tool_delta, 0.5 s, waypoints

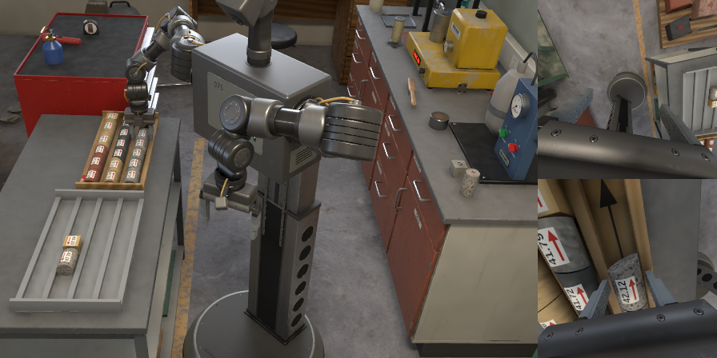R -428 1271 1894, 1 100 0, 100 -1 3, 59. L -42 886 978, 0 100 0, -92 0 40, 110. Base. Camera 2128, 3 61 79, 100 -5 0

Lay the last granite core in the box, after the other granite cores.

R489499448501500494500 L500500500
